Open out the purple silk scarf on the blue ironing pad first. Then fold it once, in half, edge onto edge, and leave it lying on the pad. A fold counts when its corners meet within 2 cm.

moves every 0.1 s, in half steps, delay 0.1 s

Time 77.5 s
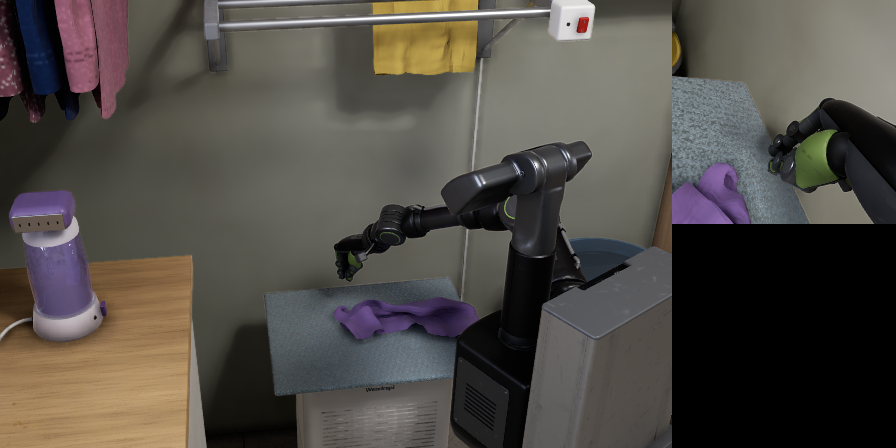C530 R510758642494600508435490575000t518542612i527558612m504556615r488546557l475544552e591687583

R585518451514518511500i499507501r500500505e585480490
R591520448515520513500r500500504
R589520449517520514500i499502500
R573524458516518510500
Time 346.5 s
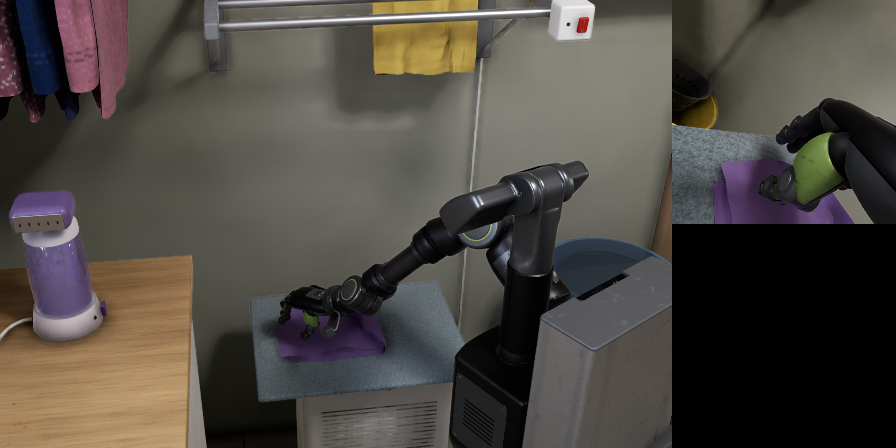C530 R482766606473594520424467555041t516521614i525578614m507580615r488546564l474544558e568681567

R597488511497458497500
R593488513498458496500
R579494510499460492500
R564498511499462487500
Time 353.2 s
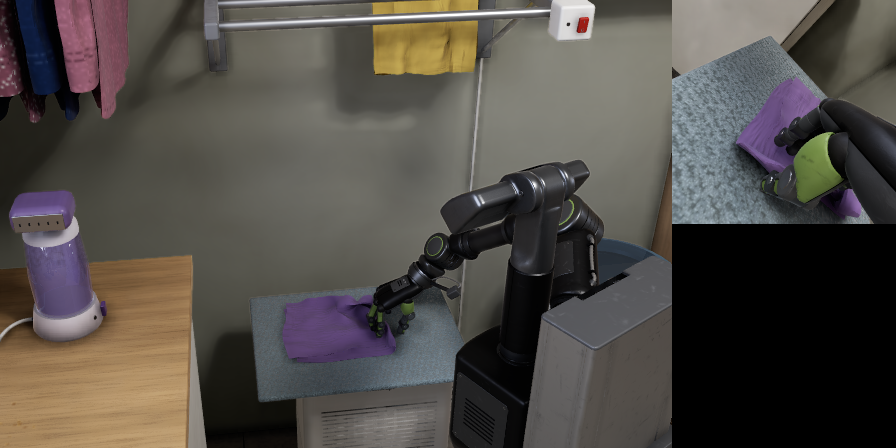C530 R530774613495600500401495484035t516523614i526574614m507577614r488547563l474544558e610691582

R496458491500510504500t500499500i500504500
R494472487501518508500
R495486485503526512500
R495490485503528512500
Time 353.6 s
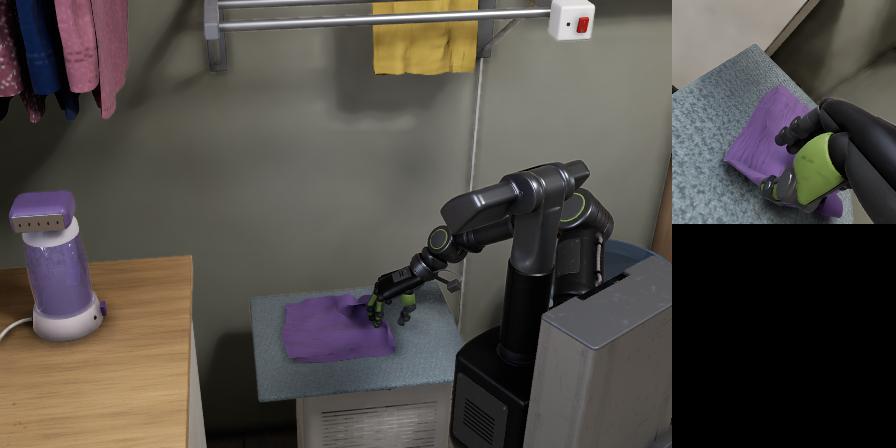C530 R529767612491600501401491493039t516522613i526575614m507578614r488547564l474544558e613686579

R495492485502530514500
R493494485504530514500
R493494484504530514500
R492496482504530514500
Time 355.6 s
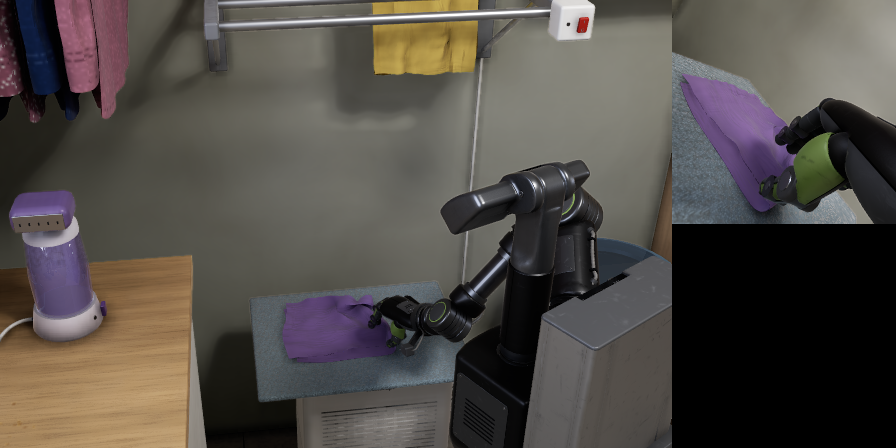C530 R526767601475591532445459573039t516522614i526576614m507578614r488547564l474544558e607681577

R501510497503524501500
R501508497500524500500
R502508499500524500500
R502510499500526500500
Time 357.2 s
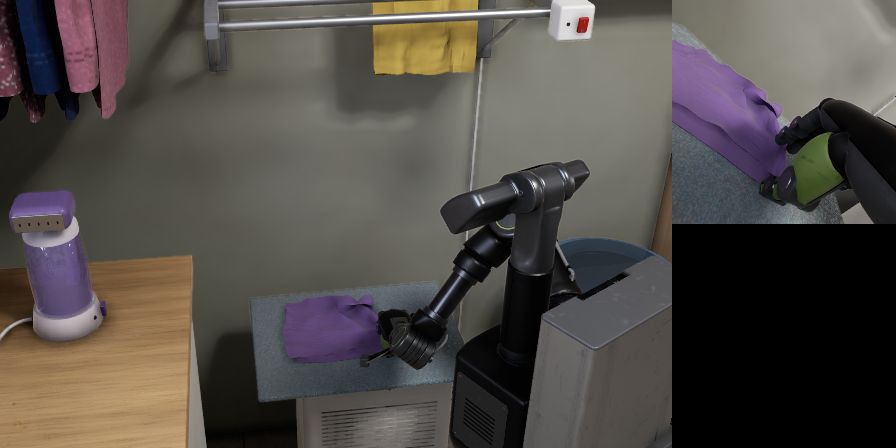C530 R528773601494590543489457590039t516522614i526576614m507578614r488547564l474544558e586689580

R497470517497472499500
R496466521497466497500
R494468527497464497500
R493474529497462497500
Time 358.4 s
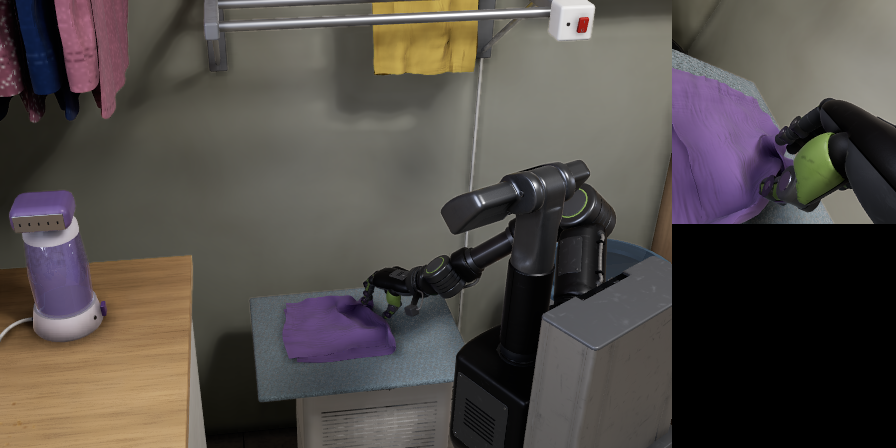C530 R523763621476595521428468561039t516522614i526576614m507578614r488547564l474544558e613682576

R489496540495462494500
R489498540496462491500
R489500538497464488500
R490502535498466486500
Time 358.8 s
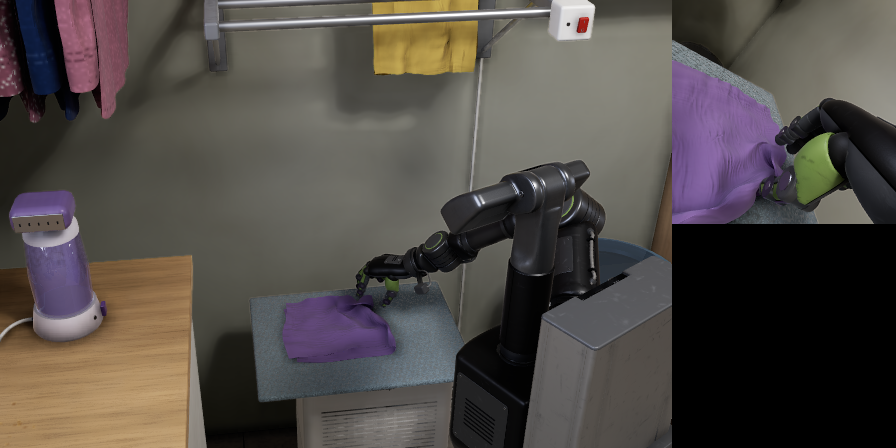C530 R521763629477597512412474541039t516522614i526576614m507578614r488547564l474544558e609683578

R490502535498466486500
R490502535498466486500
R491504535500466485500
R492506532500468485500
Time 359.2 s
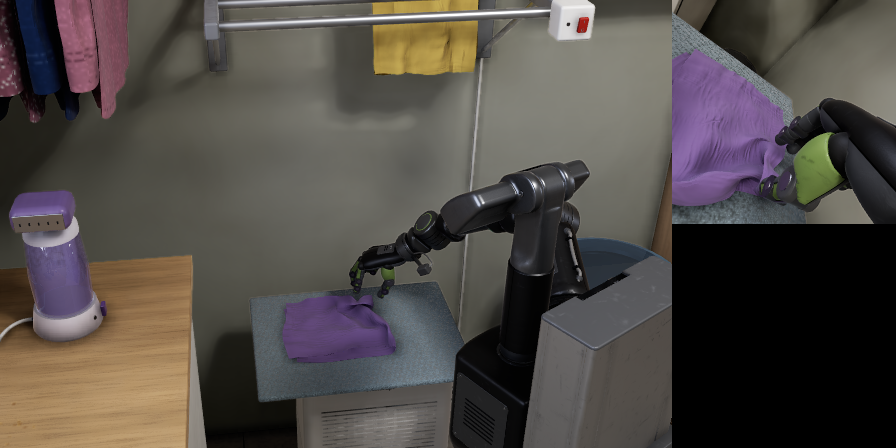C530 R519764637486599506403485518039t516522614i526576614m507578614r488547564l474544558e598687581

R494510525500474489500
R495514518499482492500
R498524510500490496500
R497532503
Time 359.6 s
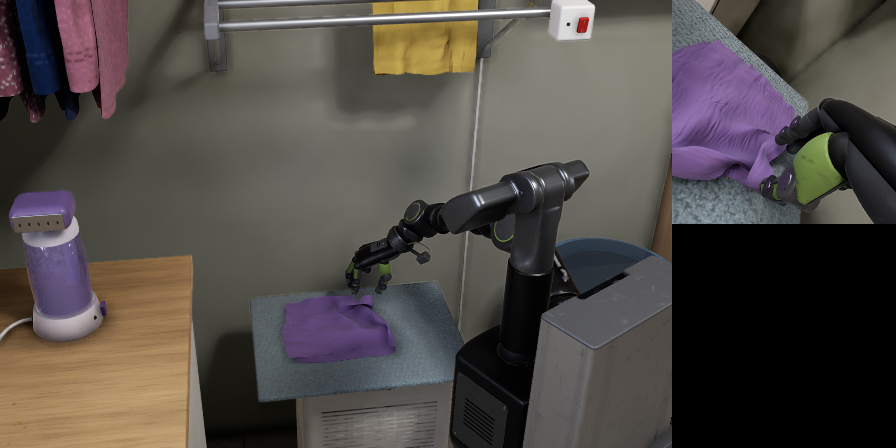C530 R518767642493600503400493502039t516522614i526576614m507578614r488547564l474544558e589696584

R499532498
R499526498
R500522500
R500520500
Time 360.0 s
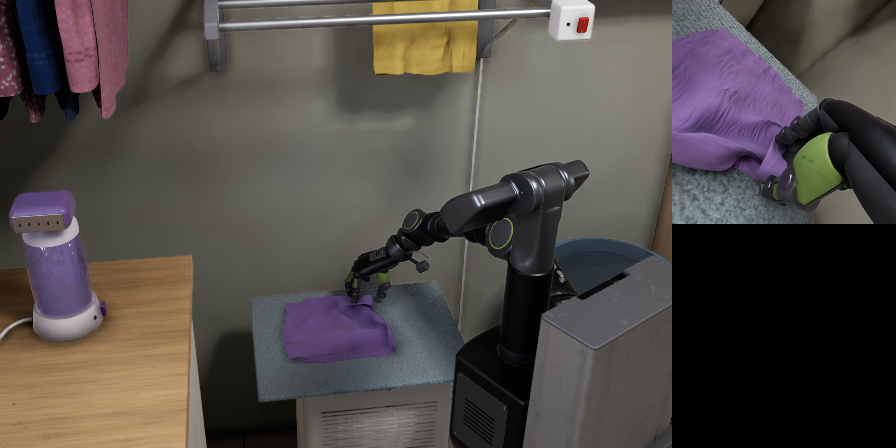C530 R518773642493600503400493501039t516522614i526576614m507578614r488547564l474544558e587701585

R499512498
hold
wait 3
R502496499t500507500i500494500m500494500
R503496501t500513500i500488499m500488500
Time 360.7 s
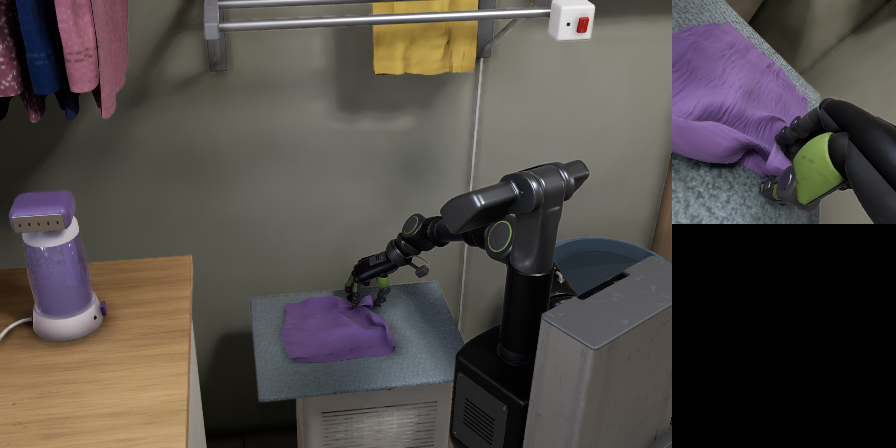C530 R518775642493600503400493501039t516522614i526576614m507578614r488547564l474544558e587702585

Rt500513500i500488499m500487500
R503498501t501507500i500499500m500495500
R503498501501502497500t502517494i499492498m499492497r500500499l500500499
Rt504530485i498484495m499485493r500500498l500500498
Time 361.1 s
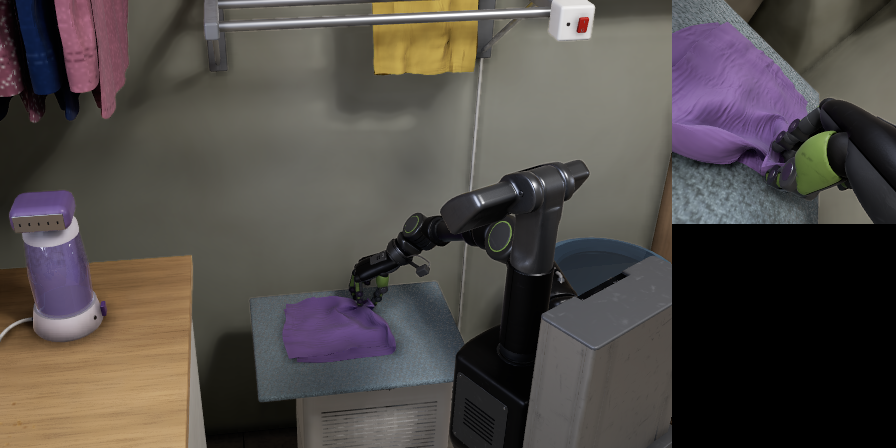C530 R519775643493600503400493501015t516534614i526565613m507566615r488547564l474544558e587703585

R502496499t506536478i497480493m499481491
R503496501t505526483m499487494r500500498l501500498
Rr500500498l501500498
R503498501t506524484r500500498
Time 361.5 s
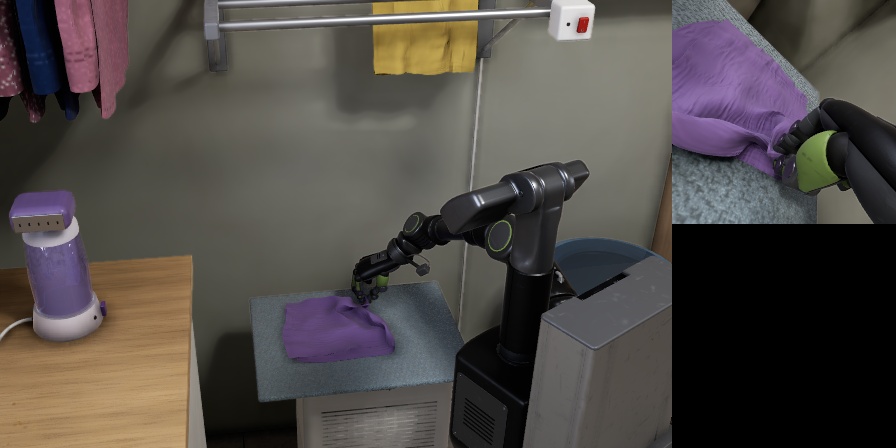C530 R519775643494600504400494502000t515547609i522560612m507557611r488547561l474544556e587702585

Rr500500498l500500498
R503496501501500497500r500500498l500500498
Rr500500498
Rr500500498l500500498
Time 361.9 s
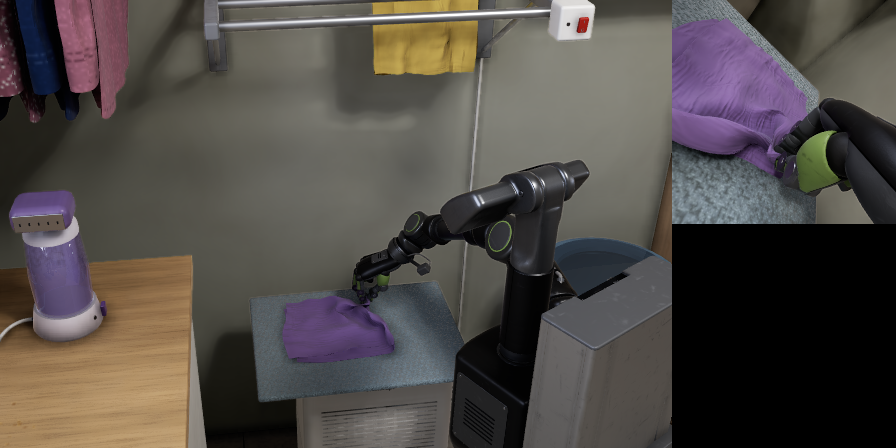C530 R520775644494600504400494502000t515548608i521561612m505557611r488547559l475544554e587702585

Rr500500498
Rr500500498
Rl500501499
Rr500501499
Rr500501499
hold
R503500501
R505502506
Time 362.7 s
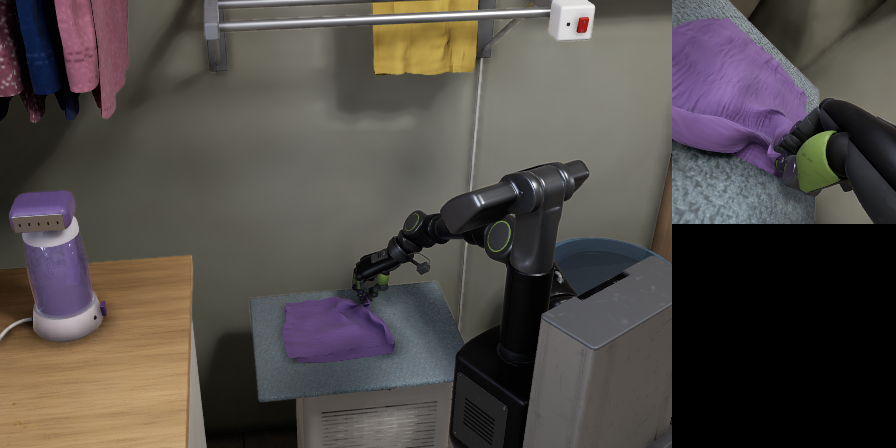C530 R520775644495600504400495502000t515548608i521561612m505557611r488548556l474545551e586702585

R508504512499500503500
R509504516
R511504515
R508502514
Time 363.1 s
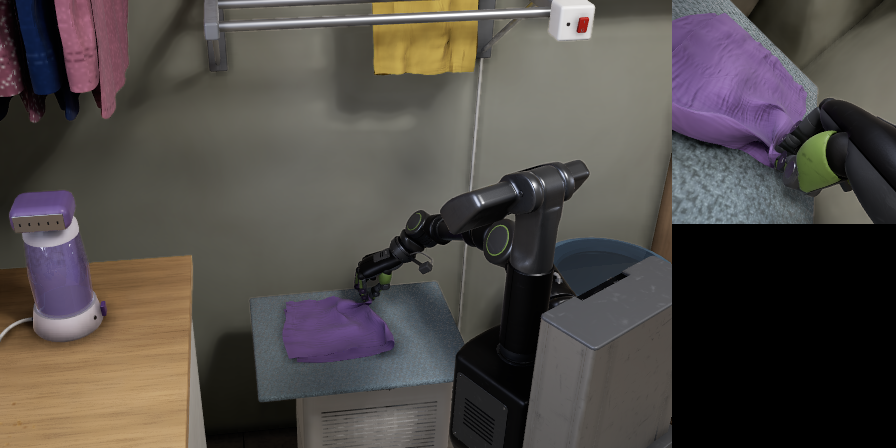C530 R521775646494600503400494502000t515548608i521561612m505557611r488548556l474545551e586705585

R508504514501500502500
R509504516
R509502511
hold
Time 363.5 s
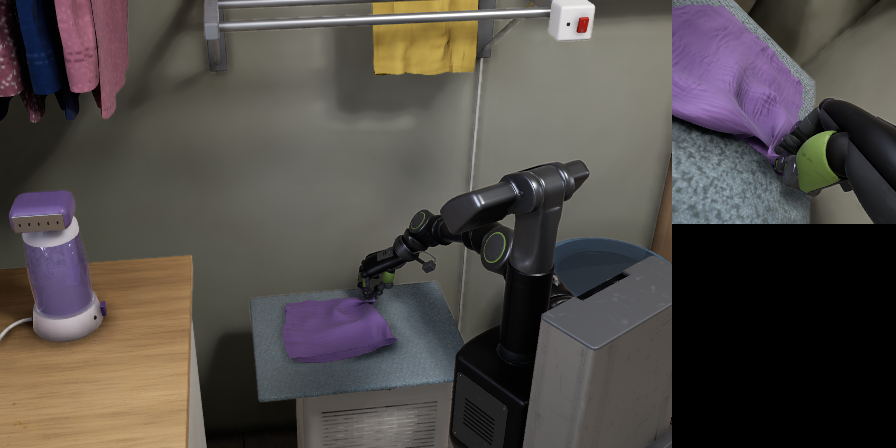C530 R523777649493600503400493502000t515548608i521561612m505557611r488548556l474545551e585710586

hold
hold
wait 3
R505500496500498500500
R508502494500496500500
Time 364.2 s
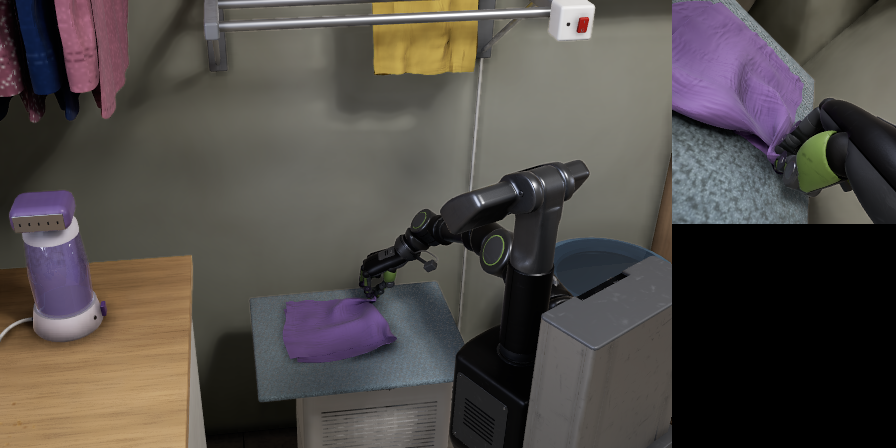C530 R524777650493600504400493502000t515548608i521561612m505557611r488548556l474545551e585711586

R512502492500494500500
R512502492500494500500
hold
hold
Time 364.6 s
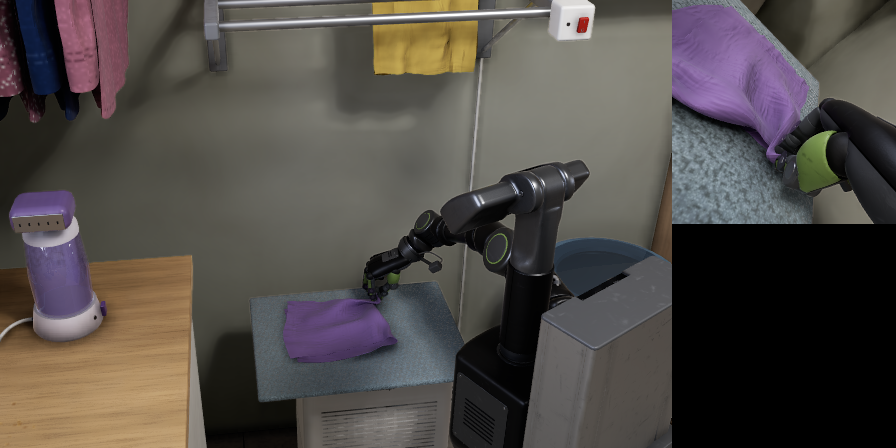C530 R526778649493600503400493498000t515547608i521561612m505557611r488548556l474545551e586710586

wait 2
R502498499t506520488i502485495m501493497
R504496498t503504498i503497500m501504501r500500502l500500503
R504494498t501483504i503512502m502516503r500498504l500499503
R504492498t500475505i501518502m501520503r500499504l500499506
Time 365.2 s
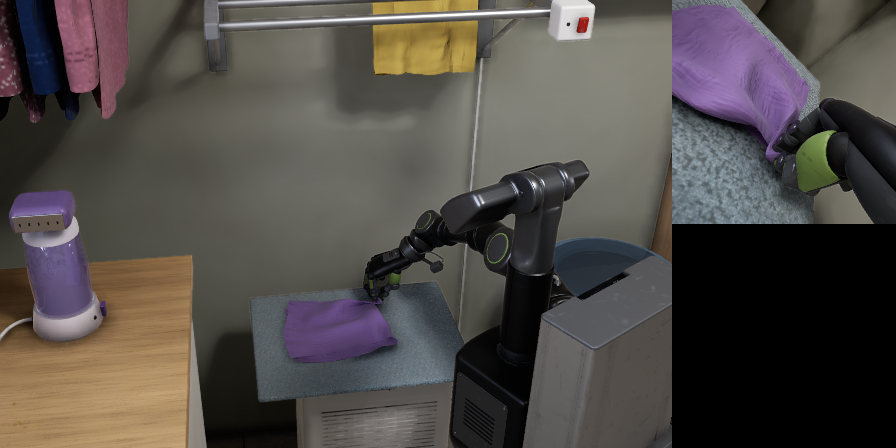C530 R526778649493600503400493498000t516547608i525560612m505558611r488548556l474545552e587710586

R504490498t499475504i501518501
R504488498t500486502i500509500r500500502
R501474497i500503500
R501458497t500499500r500500502l500500501
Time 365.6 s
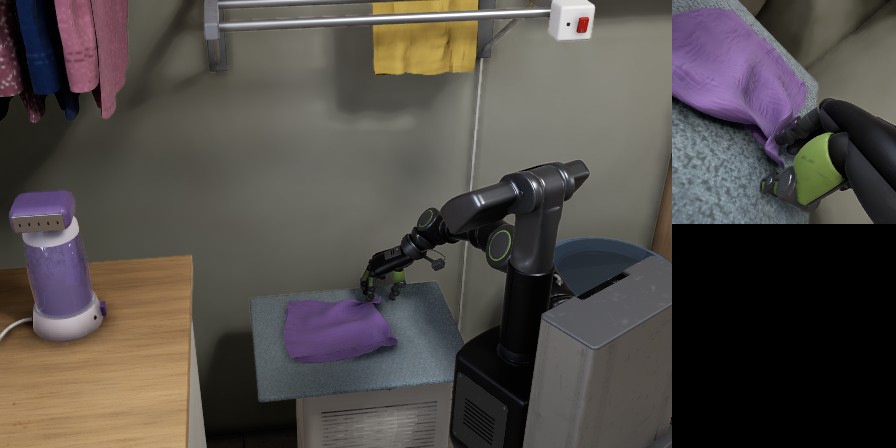C530 R527776649493600503400493498037t516523613i525576614m506577614r488546560l474544557e588709586

R502448490501504502500r500500503
R503448481502508504500
R499460470501518508500
R499476459503528512500
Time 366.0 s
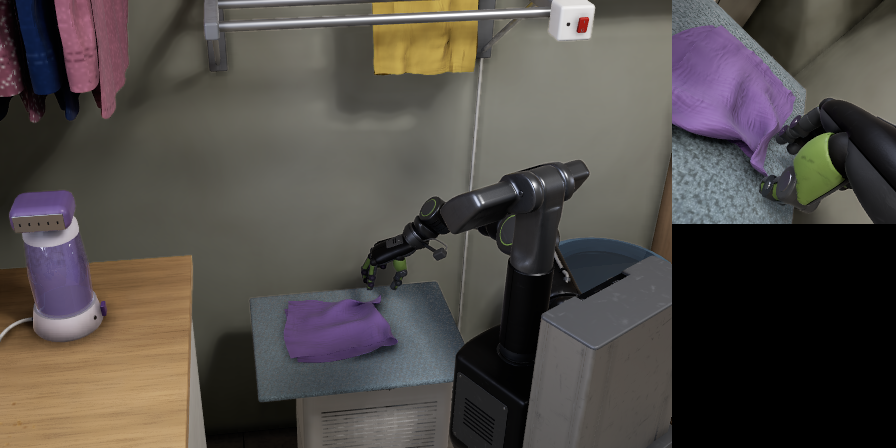C530 R528766647491600504400491502039t516522613i525577614m506578614r488546563l474544558e592700585

R498486451503534516500
R497490444504534518500
R495494441501534517500
R497494440503534516500
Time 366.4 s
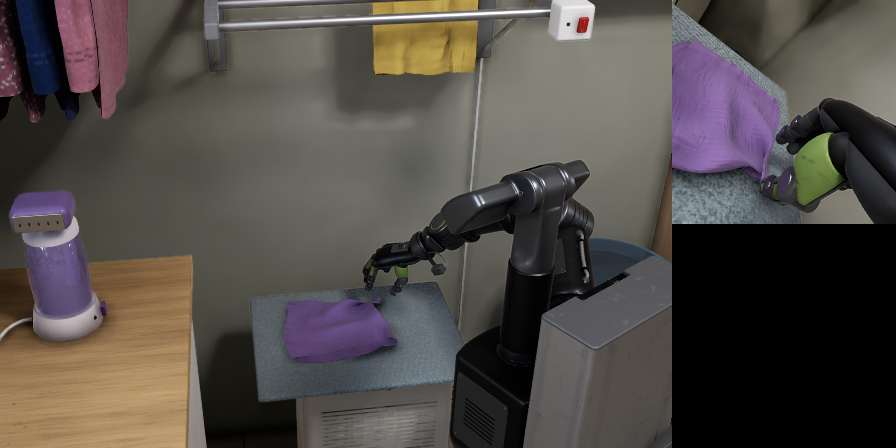C530 R527763638481598510405479525039t516522613i525578614m506578614r488546564l474544558e605688581

R498494442503536516500
R499496444503534516500
R498500446502534514500
R499502450502532510500e535516495
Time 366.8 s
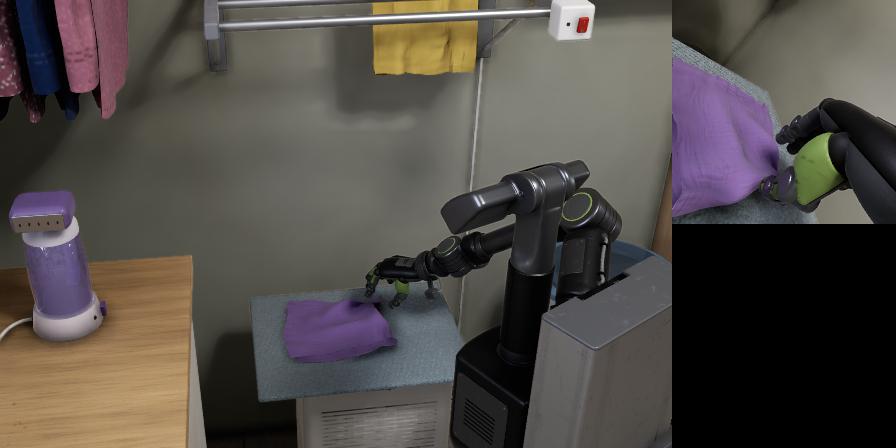C530 R526763626473595517417468546039t516522613i525578614m506578614r488546564l474544558e616686577

R500506456502532505500e524516500
R502508460503532503500e508512503
R502510462505532502500e494508507
R504510461505532502500
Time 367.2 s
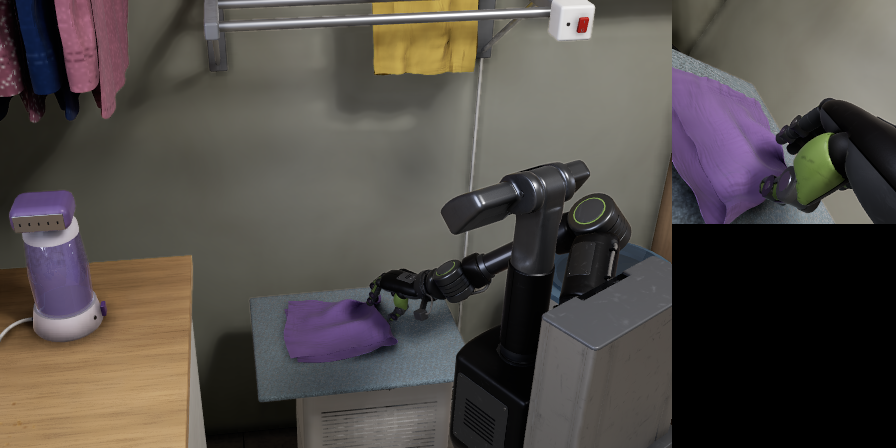C530 R527764618474593525432464563039t516522613i525578614m506578614r488546564l474544558e621688577

R504510461505532502500
R502512462503534503500
R502514462503534503500
R503512463503532503500
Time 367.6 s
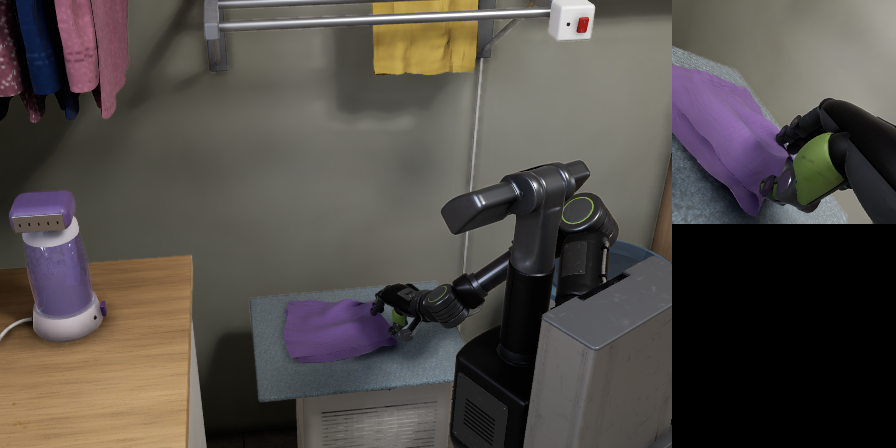C530 R528766610479592533449461576039t516522613i525578614m506578614r488546564l474544558e616689579

R504512461505532502500
R503510463505530502500
R501510469503526503500
R501506478503522501500
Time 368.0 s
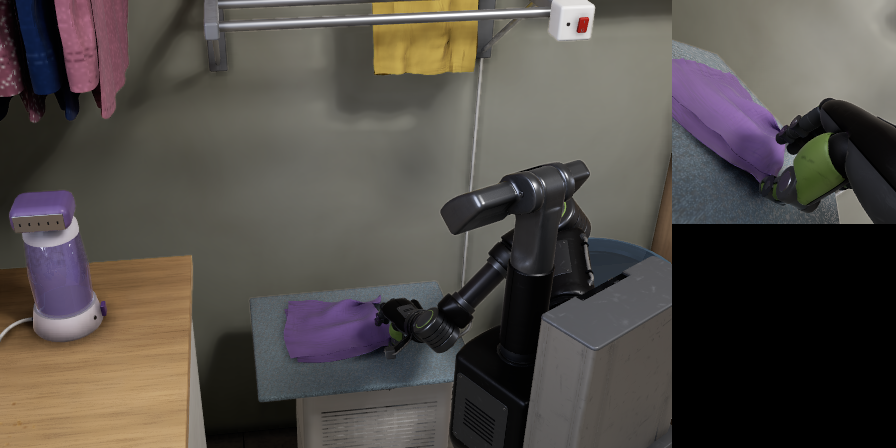C530 R529769603485590540467457584039t516522613i525578614m506578614r488546564l474544558e605690582

R501502487
hold
R501500497500500500500
hold
hold
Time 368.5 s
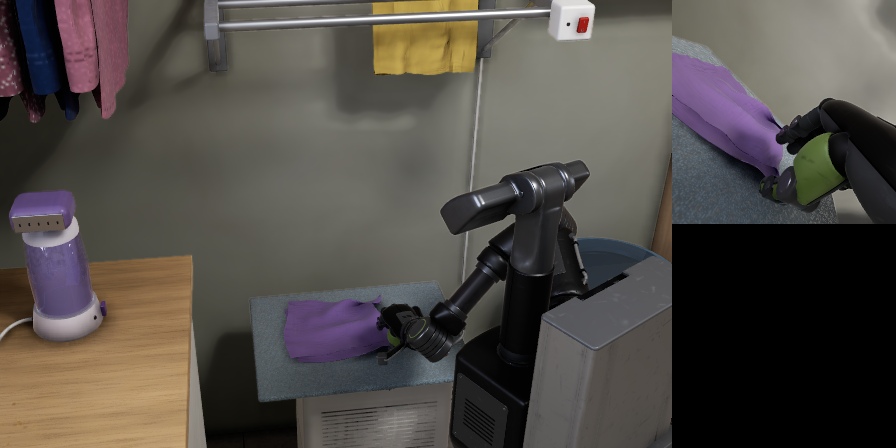C530 R529769601488590542474457586039t516522613i525578614m506578614r488546564l474544558e599691583

R487496501500490500500t500502500i500498500m500498500
R473492503499480498500t501510498i500495500m500495499r500500499l500500499
R461488506499472498500t500503500i500498500m500498500r500500499l500499500
R455486507497466499500t501510498i500495500m500495499r500500498l500500499e521496497
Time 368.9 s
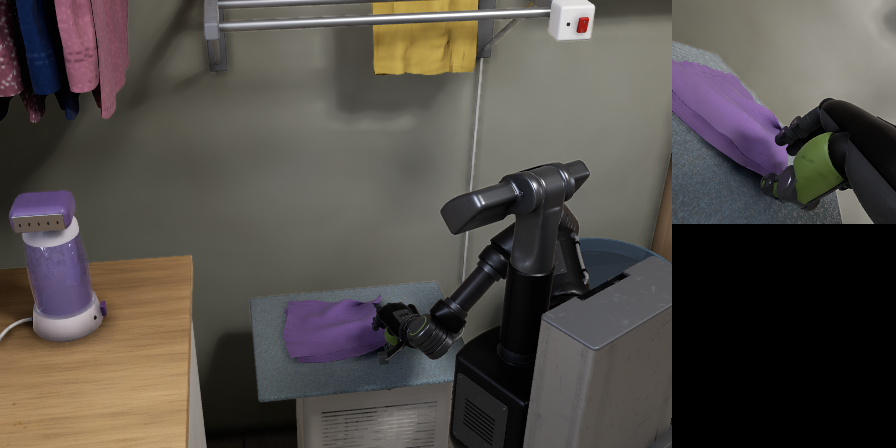C530 R526769601485590540466457584031t517527612i525574614m506575614r488546563l474544558e600690582

R451486509497462499500t499497501i500502500m500501500r500500501l500500501e523498498
R449486510497462497500r500500501e518496496
R449486510497462497500t499494501
R449486508496462500500
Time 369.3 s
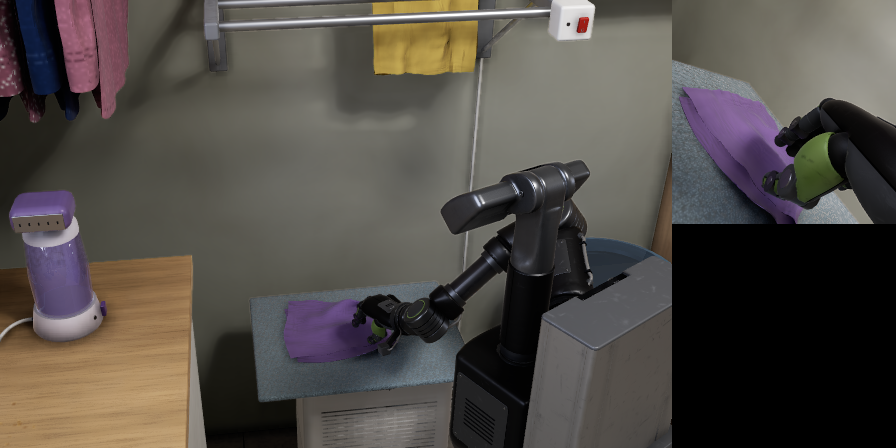C530 R516767603477592533445460573032t516526613i525574614m506575614r488546563l474544558e603689582

R449486510496462500500
R449488510497462497500
R450492511497464493500
R448496512495468489500
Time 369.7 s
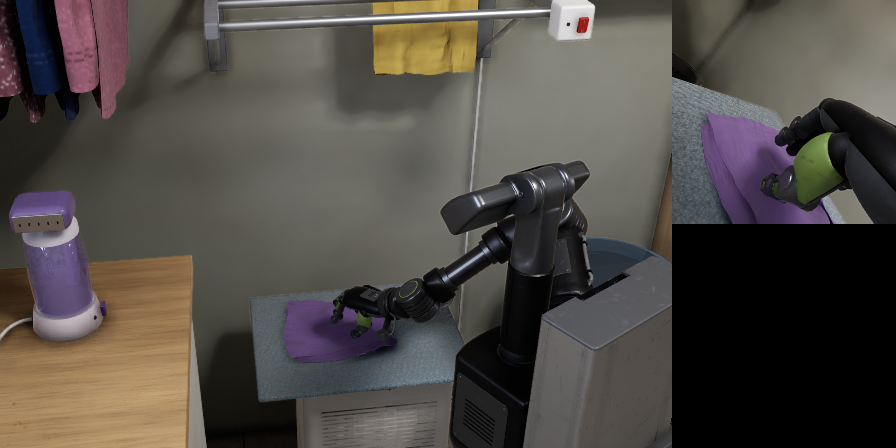C530 R505764605471593524427463557034t516524613i525575614m506576614r488546563l474544559e603688581

R446502517494472483500
R447506519495474480500
R445508520496474477500
R447508519495476478500
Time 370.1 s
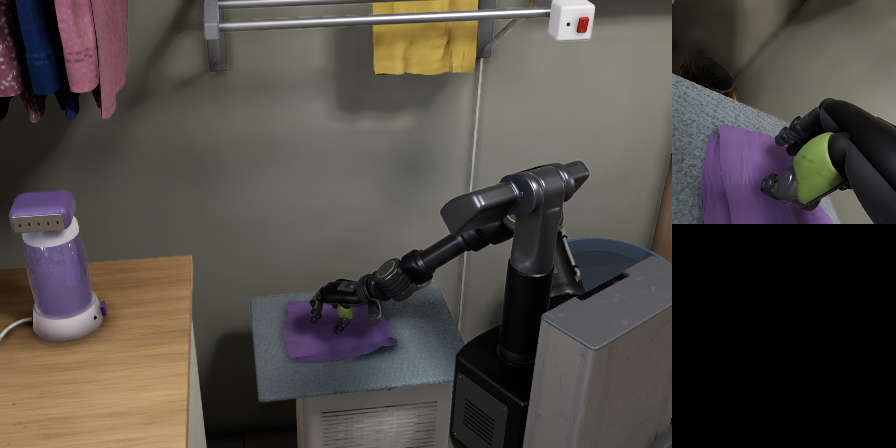C530 R495766609479597515413475542034t516524613i525575614m506576614r488546563l474544559e590682577

R445506520495476478500
R445506520496476477500
R445508518496474477500
R447508515496476477500
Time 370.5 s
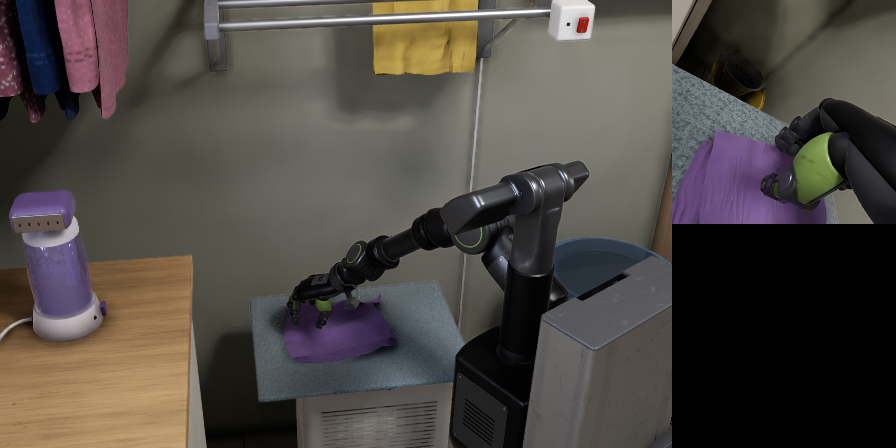C530 R486767613491599509405489529035t516524613i525575614m506576614r488546563l474544559e566681565

R457510513495480480500
R467514508497486484500
R475524509499492487500
R481530506499496487500
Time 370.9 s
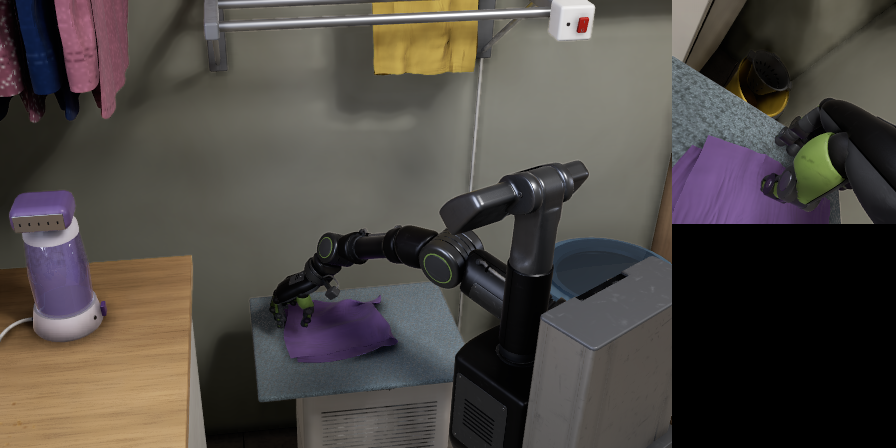C530 R477771615506600506401505514035t516524613i525575614m506576614r488546563l474544559e553696563

R489528505500500491500
R493524503500500496500
R496518502501500497500
R500516500
